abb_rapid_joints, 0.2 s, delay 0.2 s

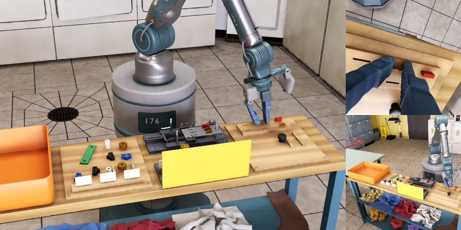R joints -41 28 116 17 31 18, 384 359 830, -3 18 -98, -15 97 18, 19. Torso joints 93. Base. Camera 1927 -116 1725, -87 9 -48, 10 99 0
MoveAbsJ [-41.2,28.2,116.3,17.0,30.9,18.4], vmax, fine, tool0;
g_MoveTo 18.8;
Set_torso [92.6];
Set_base [0.0,0.0,0.0];

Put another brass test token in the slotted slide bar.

MoveAbsJ [-41.2,27.9,116.0,16.7,31.6,18.8], vmax, fine, tool0;
g_MoveTo 13.9;
Set_base [-0.1,0.2,0.0];
